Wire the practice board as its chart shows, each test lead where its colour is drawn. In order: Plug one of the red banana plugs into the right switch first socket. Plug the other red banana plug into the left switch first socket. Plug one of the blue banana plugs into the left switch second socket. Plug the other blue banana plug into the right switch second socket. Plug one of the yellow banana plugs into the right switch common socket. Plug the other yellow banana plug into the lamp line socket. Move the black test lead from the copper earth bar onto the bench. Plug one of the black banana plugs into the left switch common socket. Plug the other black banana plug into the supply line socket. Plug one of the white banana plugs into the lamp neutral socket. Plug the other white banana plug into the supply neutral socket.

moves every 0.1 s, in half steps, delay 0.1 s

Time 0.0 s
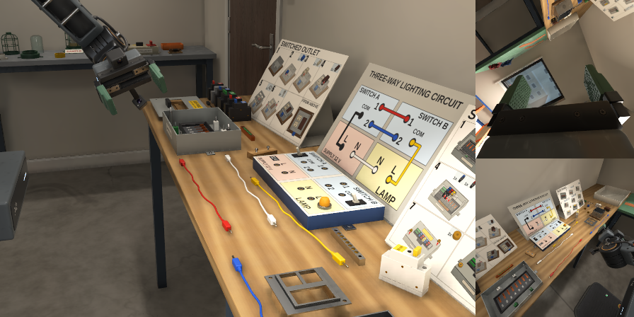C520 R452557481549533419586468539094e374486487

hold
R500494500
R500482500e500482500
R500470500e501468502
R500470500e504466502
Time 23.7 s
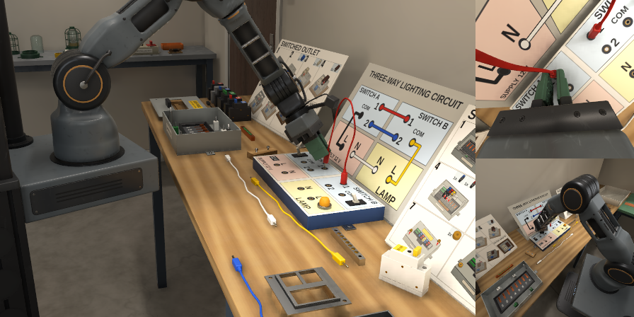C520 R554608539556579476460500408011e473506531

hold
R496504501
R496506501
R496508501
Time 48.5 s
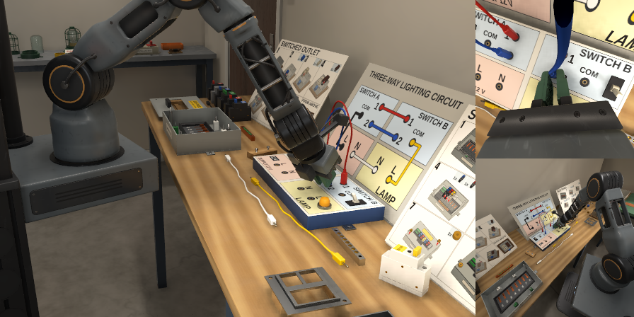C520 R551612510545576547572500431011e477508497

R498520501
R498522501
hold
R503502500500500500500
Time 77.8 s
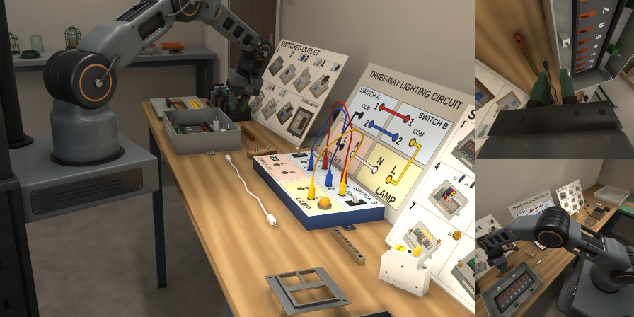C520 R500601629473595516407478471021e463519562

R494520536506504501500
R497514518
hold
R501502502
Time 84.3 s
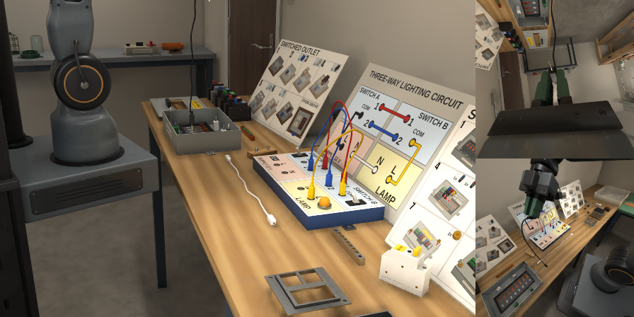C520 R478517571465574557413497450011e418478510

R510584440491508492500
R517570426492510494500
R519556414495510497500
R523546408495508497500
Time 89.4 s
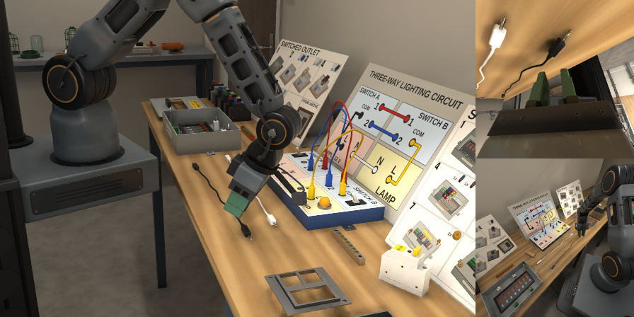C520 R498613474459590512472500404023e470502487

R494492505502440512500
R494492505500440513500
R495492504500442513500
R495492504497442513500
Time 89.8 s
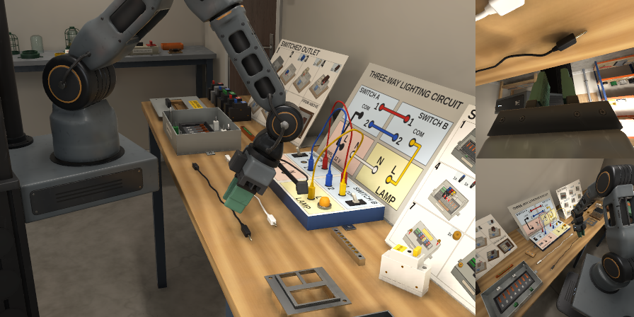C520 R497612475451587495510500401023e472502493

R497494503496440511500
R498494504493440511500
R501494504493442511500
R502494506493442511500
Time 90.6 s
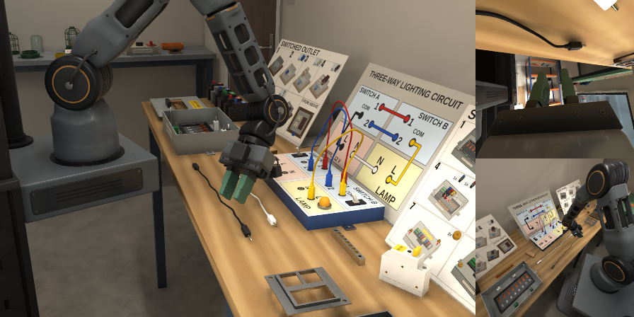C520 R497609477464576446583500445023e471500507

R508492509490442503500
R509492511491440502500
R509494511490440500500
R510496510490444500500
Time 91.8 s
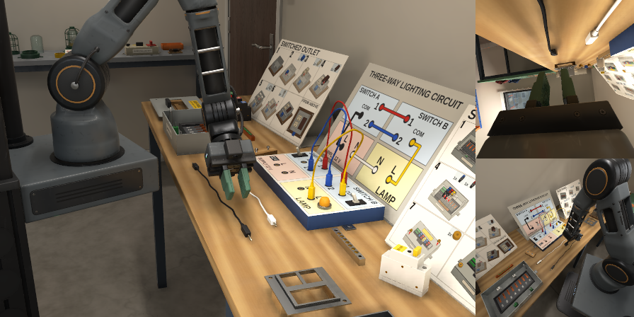C520 R501609481522564427596500529023e467496515

R505508488500498500500
R508516475500494500500
R510526465500492500500
R512532464500492500500
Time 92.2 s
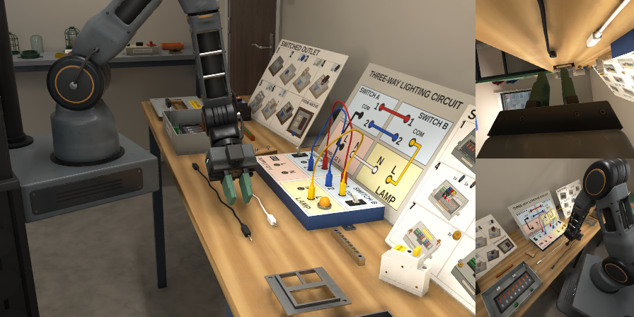C520 R502611477524564427595500532023e468497513

R512538467500492500500
R511538473
R506532482
R502524490
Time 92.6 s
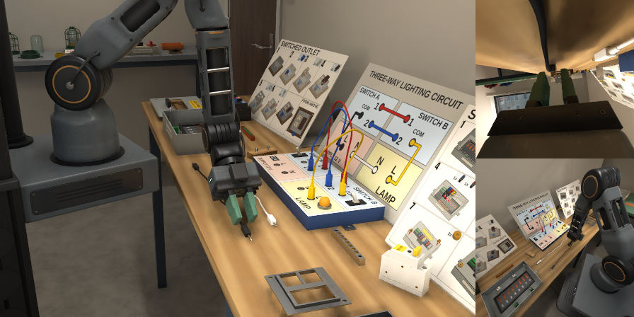C520 R504618471527564429593500536023e475503508

R502516496500498500500
R502510499
hold
hold
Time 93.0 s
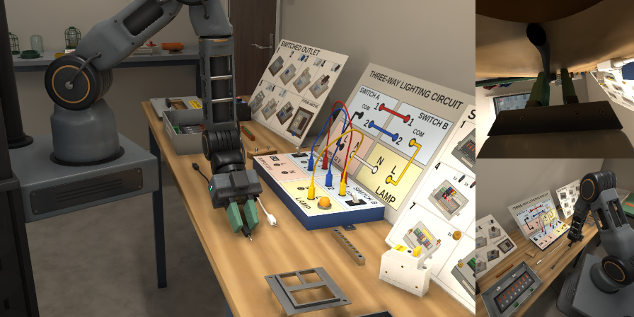C520 R505622470528564429593500536023e478506506

R500504500500500500477
hold
hold
hold
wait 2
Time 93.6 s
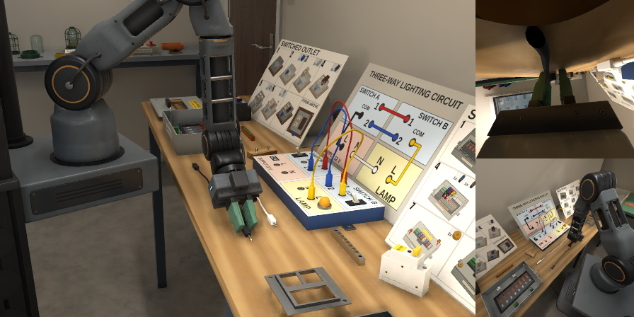C520 R505622470528564428593500536013e478507507

hold
hold
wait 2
R500490503504504502500
R501478507509508505500
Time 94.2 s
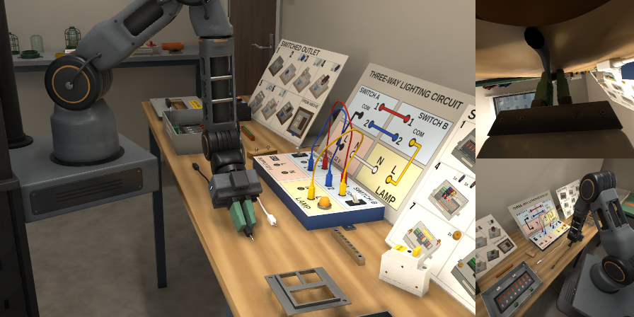C520 R505622470528564429593500536011e478507507

R506472516516516507500
R508474525525524508500
R512478534535530508500
R516482541542534507500
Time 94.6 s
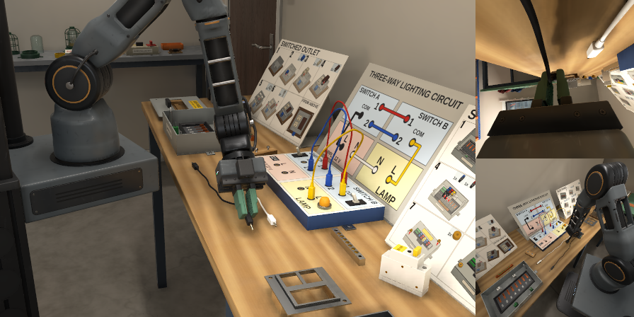C520 R506616474515575436597500523011e472500507

R519486544546534506500
R520486546548532505500
R518484547550532500500
R520482549550530498500
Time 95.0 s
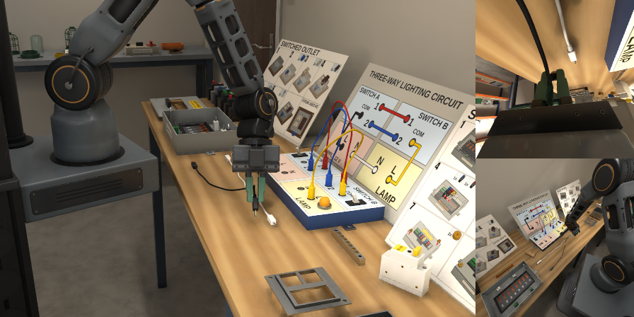C520 R510613483500593462600500500011e466495506

R520484546550530495500
R519484542550530492500
R513486538551532489500
R508488535549532488500
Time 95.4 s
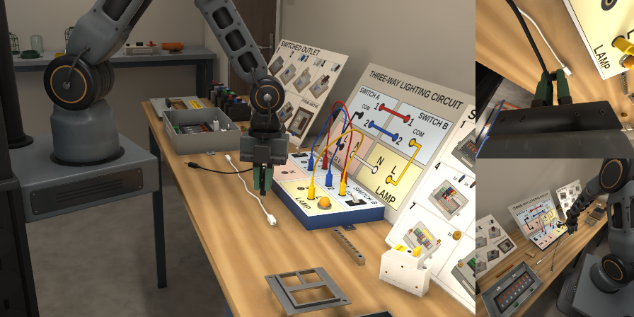C520 R514609493500600498598499478011e463493503

R506492532545534486500
R504492530543536483500
R505494535542536481500
R506494539539536478500
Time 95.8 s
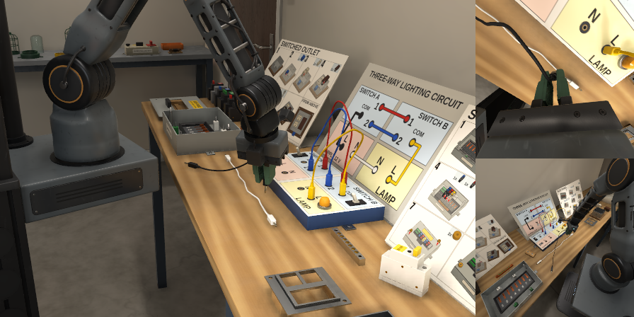C520 R515607500515595528589499454011e460492498

R512494549536538475500
R518494560534536475500
R530494571525528480500
R541494581516520484500
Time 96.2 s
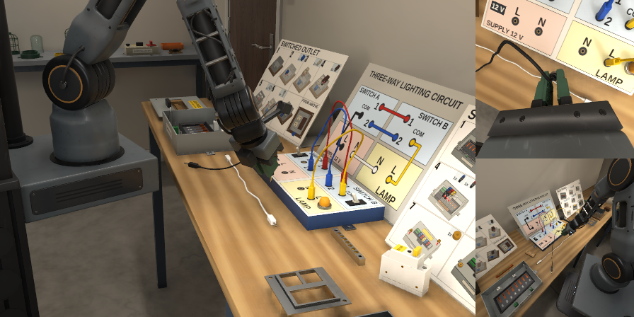C520 R517606509537582543576500435011e459491498

R547492585511512491500
R550492586506506495500
R553492586502500499500
R555494585500496500500
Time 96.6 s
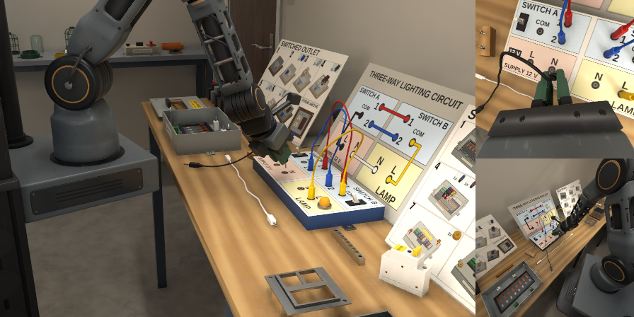C520 R528604528548575546569500428011e463493506

R552498579498494501500
R546500568497496503500
R536504550
R525508534501498502500
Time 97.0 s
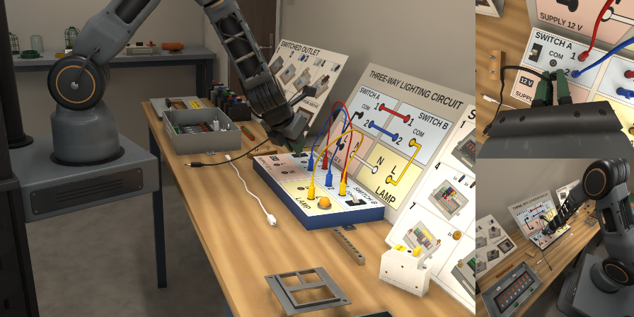C520 R539604544545577546572499430011e467496515

R514510517
R506510508
hold
R500504500
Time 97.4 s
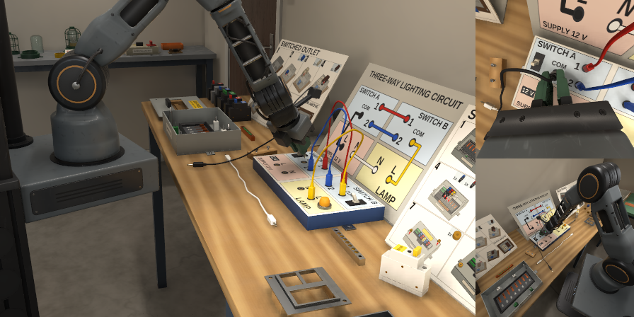C520 R541606548544576547572500431011e470499517

hold
hold
hold
R498500501497500503500
R500502503491500508500
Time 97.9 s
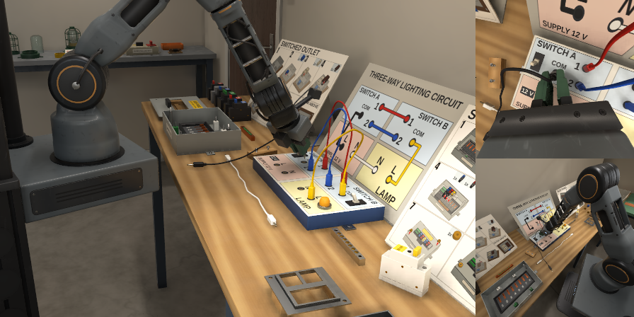C520 R541606548544576547572500431011e471500517

R501502504488498510500
R503502503489500512500
R501502502489500512500
R500502503488500510500
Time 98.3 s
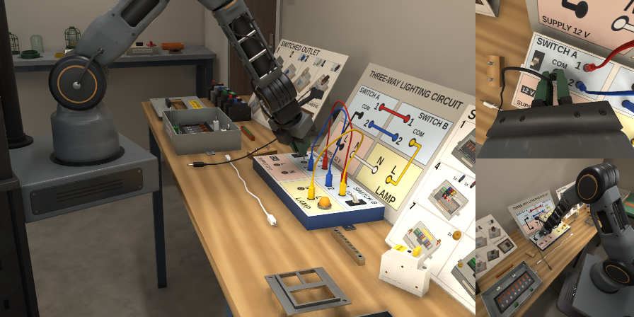C520 R542607548539582541572500431011e470500519

R500504503489500509500
R501506502
R502510499
R499510498
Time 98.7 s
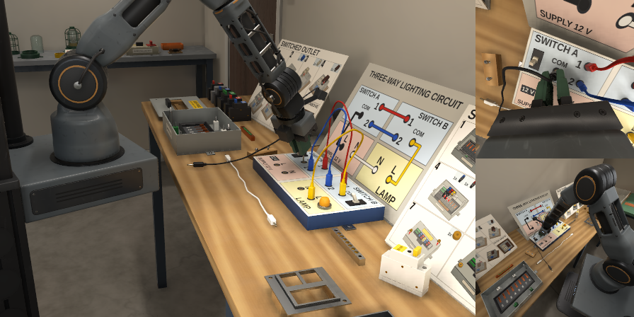C520 R542608549534587535572500431011e471500520

R499510498
R499514498
R499518498
R497518497
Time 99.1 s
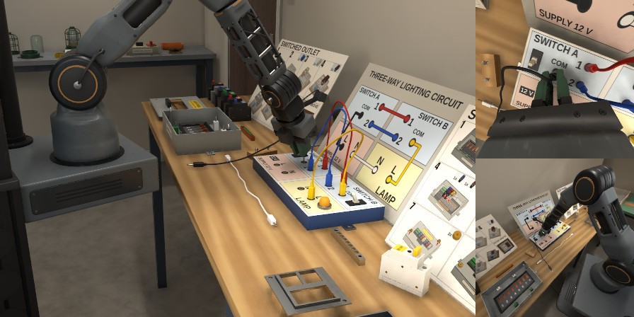C520 R542609549535587536572499431011e472501521

R496514498
R496514498
R496516498
R496518498
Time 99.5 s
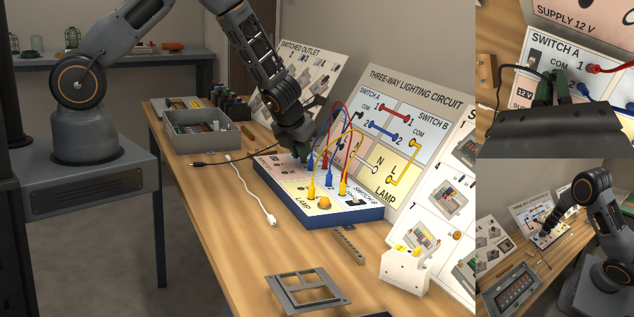C520 R542611549535587536572499431011e473502521

R496522498
R496522498
R496520498
hold
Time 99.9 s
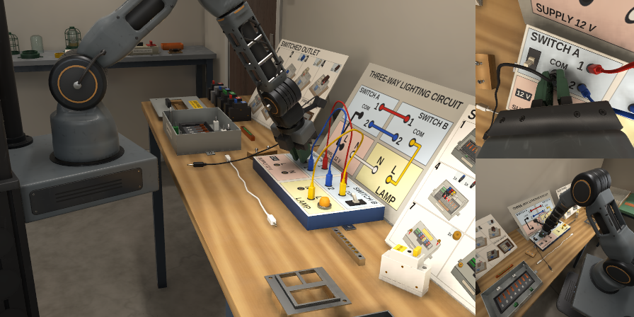C520 R542612549535586536572499431011e474503521

hold
R497510500498500501500
R500502500498500501512
R500500500
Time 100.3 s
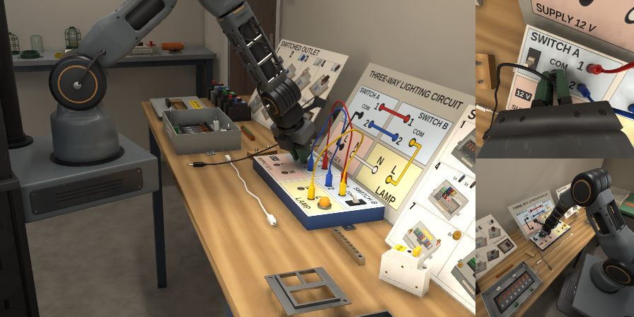C520 R542612549535586536572499431011e474503521

R500500500500500500500
hold
hold
hold
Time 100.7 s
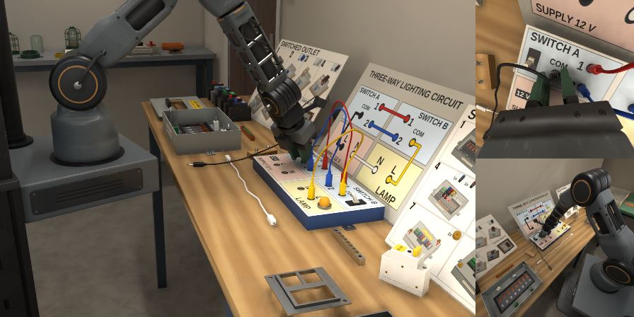C520 R542612549535586536572499431023e473503521

R496498498
R484490487
R470480476498500501500
R448474468497502505500
R425476472492506509500
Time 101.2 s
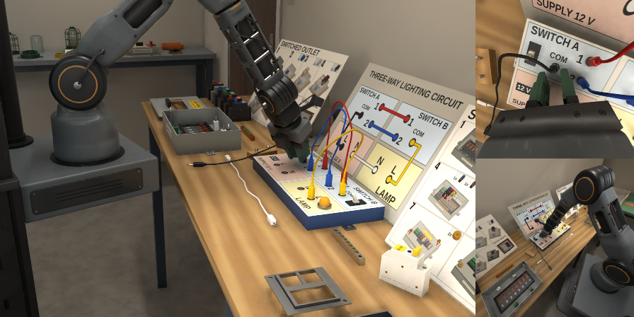C520 R539610546535587536572499431023e471500519

R403484479487510513500
R389494488483510517500
R390502495483512520500
R396506500481512521500
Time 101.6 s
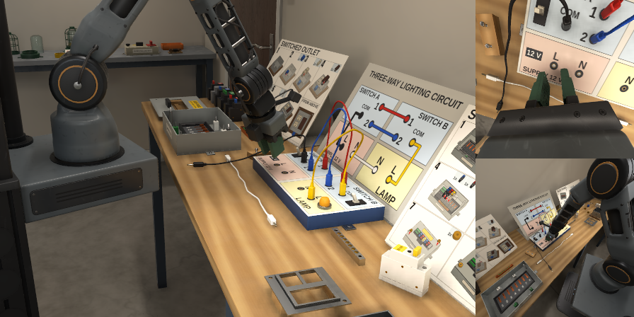C520 R520607542529592526568500427023e459491519

R403508502482514522500
R409508506482516525500
R420506509479520531500
R438502513475526536500
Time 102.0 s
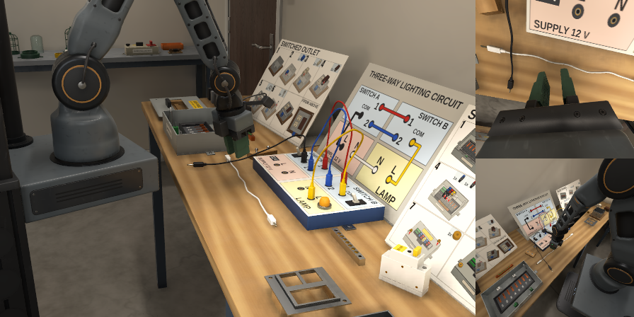C520 R499608542516598512560500420023e451487522

R477496519475530539500
R510492525478532542500
R519492529480534545500
R509492529483534545500
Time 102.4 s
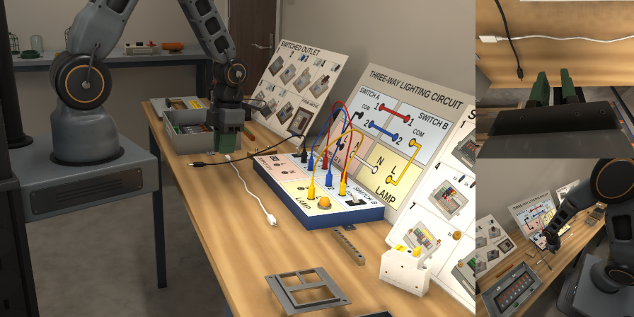C520 R493607546489599494542500409023e454489527

R499492527487532547500
R495490525490532547500
R499490521493532548500
R505488519494532546500
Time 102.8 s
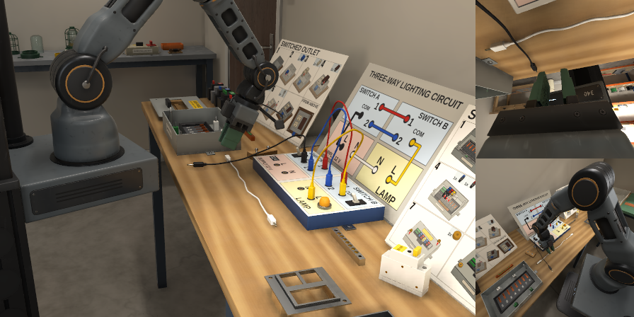C520 R493606551455589491519500402023e465499532

R510490515497530544500
R509494511499526537500
R505502506500520526500
R501508504503512516500
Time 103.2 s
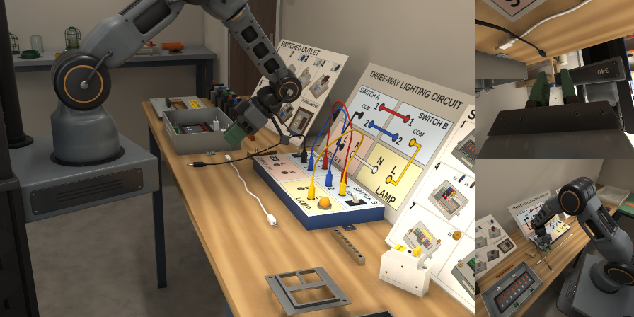C520 R495604555429570501497499400023e475509532

R500508503502506509500
hold
hold
hold
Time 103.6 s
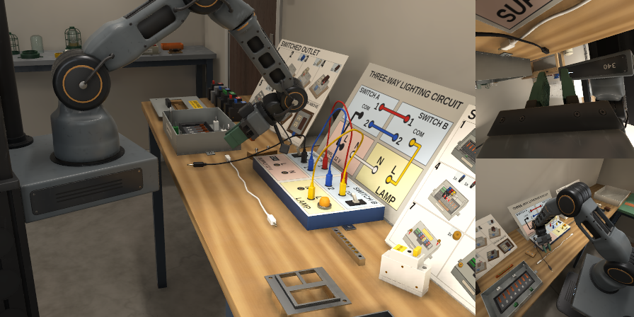C520 R495605555423564507491500400023e478513532

R487508506500496497500
R471516511500494497500
R456524519500490497500
R451530522501488494500
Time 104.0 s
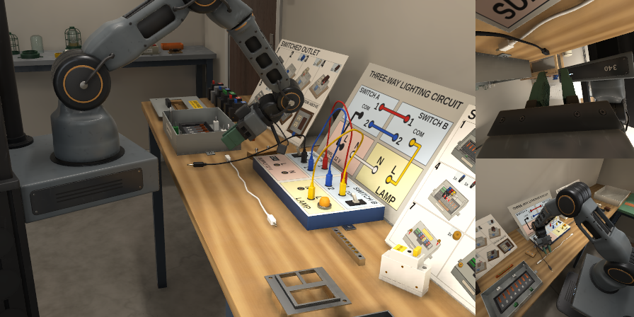C520 R492607556424565505493500400023e477512533

R449534524501488494500
R448538522499490496500
R454540517499492496500
R463538512500492497500
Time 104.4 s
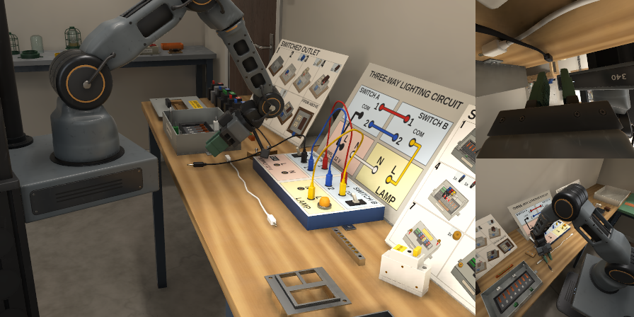C520 R483613561426567499501500400023e474512539

R472534507
R484528503
R493520501
R498512501
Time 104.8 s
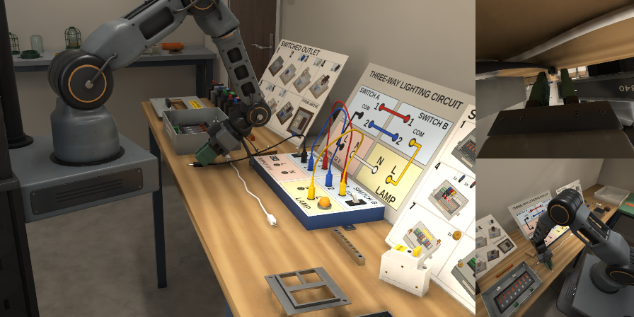C520 R475621563427568496506500400023e474515543

hold
R501506502499500498478
hold
hold
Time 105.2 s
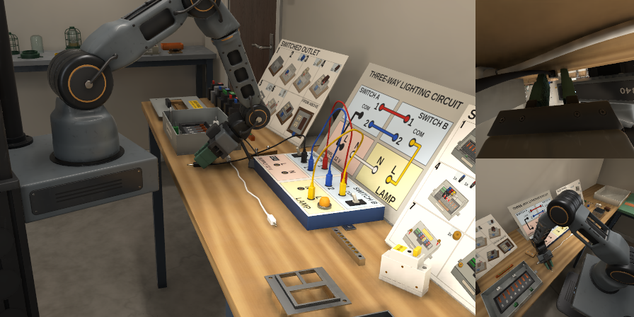C520 R475622563427568496506500400022e475516544

hold
hold
hold
hold
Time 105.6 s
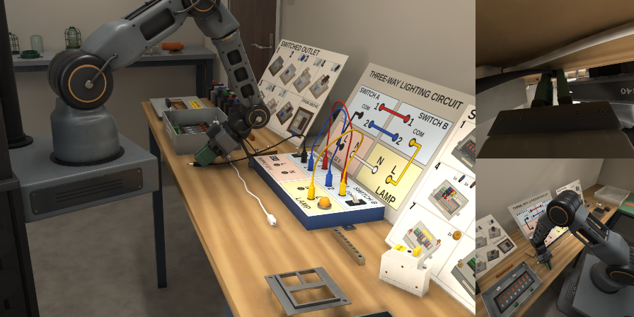C520 R475622564427568496506501400011e475516544

hold
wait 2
R503492495499500496500
R508478494500502490500
R519470492501506479500
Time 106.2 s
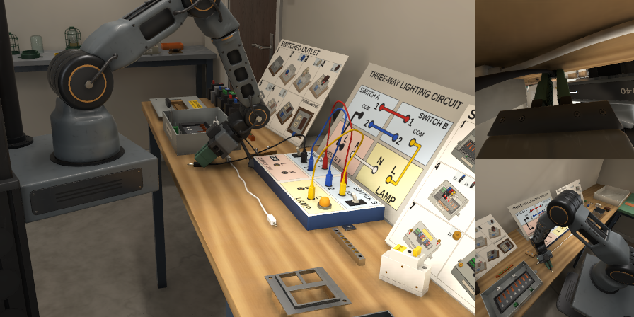C520 R475622564427569496506500400011e474515543

R531470490500510466500
R539474488500512456500
R545480486499514449500
R550482485497514446500
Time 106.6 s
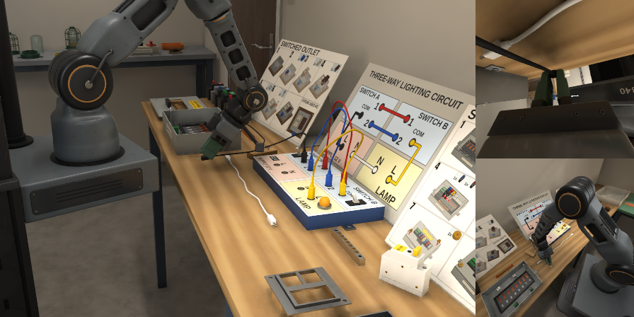C520 R480616562442581500500500400011e468504538

R551482484495514444500
R551480484493516444500
R553480482491516445500
R560478479490516444500
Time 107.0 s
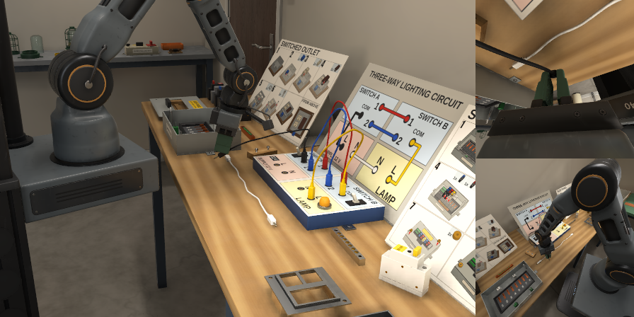C520 R490612558478598502489500401011e458494533

R563478476488514445500
R561480476488512451500
R558482476489508455500
R555484475490504459500
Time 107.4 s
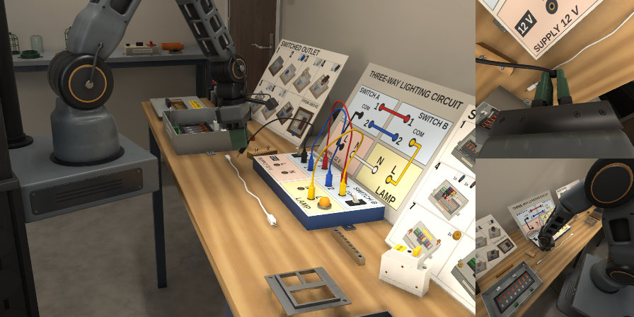C520 R504607553521598494477500403011e452489531

R554486474489502462500
R552490472489500465500
R552494472490498466500
R545500479494498474500
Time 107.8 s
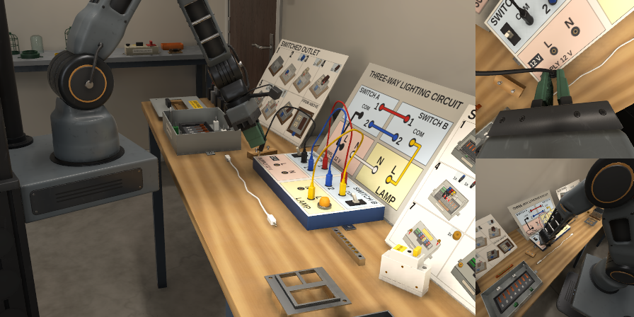C520 R515604548547587488475500403011e453490531

R535508486497498484500
R522512492
R511512494
R503506497499500498500
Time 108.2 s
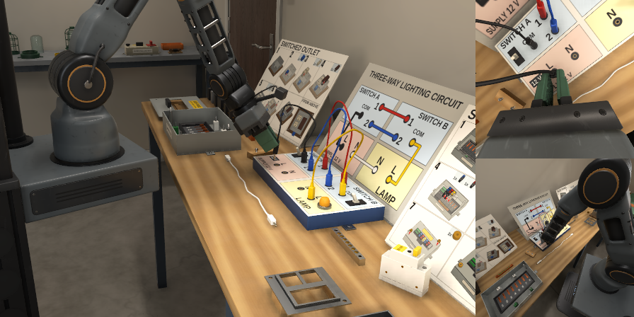C520 R523605545558580486477500403011e457492531

hold
hold
hold
R500502500
hold
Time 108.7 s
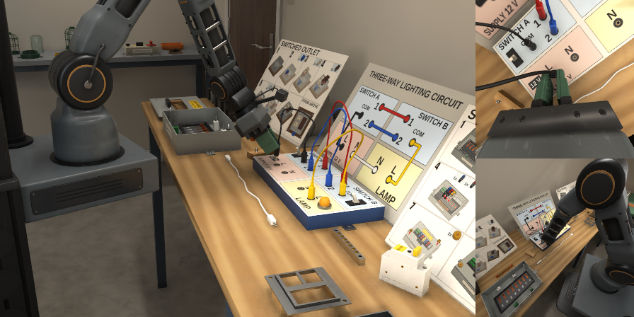C520 R523606545558580486477500403011e458493532

hold
hold
hold
R501500502
R504502505
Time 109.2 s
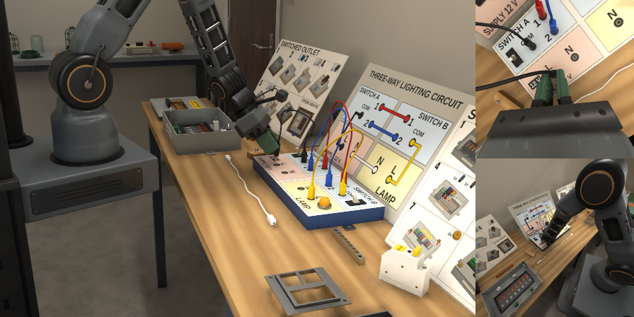C520 R523606545558580486477500403011e458493532

R506506508
R507508505
R503510500
R499510498
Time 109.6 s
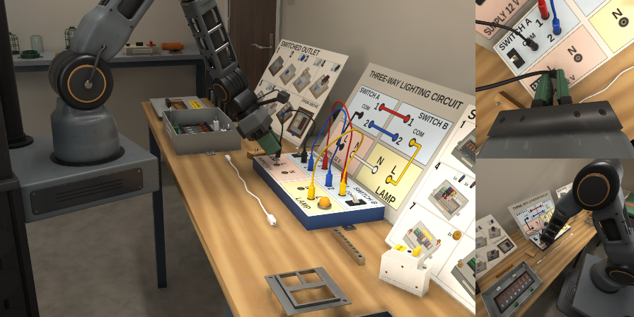C520 R524608546558580486477500403011e459494533

R500508500
R498506501
hold
R496502501
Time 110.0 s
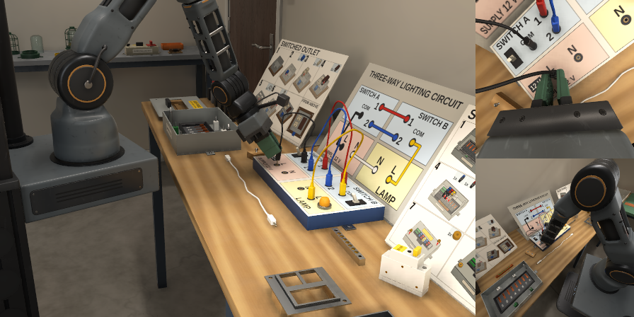C520 R524609546559580486477500403011e460495533

R496504501
R496508501
R496512501
R496514501
